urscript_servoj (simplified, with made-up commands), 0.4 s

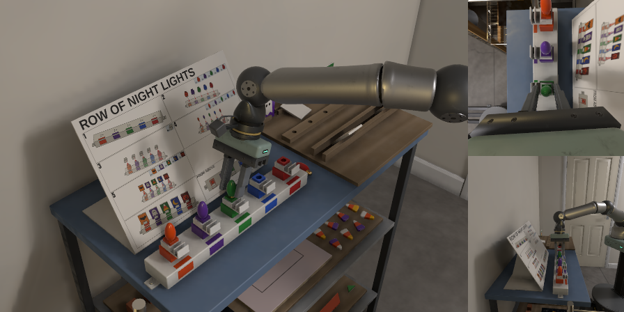R joints -24 65 -40 46 57 73 -77, 762 194 962, 12 32 -94, 93 -37 -1, 30. Torso joints 537. Base. Camera 493 1015 1703, 24 -76 -61, -95 -30 0
servoj([-0.4227, 1.1397, -0.6917, 0.8053, 0.9866, 1.2668, -1.3521])
rq_move(184)
set_torso([0.537])
set_base([0.000, 0.000, 0.0000])

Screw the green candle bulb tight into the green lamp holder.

servoj([-0.3179, 1.2314, -0.6192, 0.5564, 0.9419, 1.4399, -1.5592])
rq_move(217)
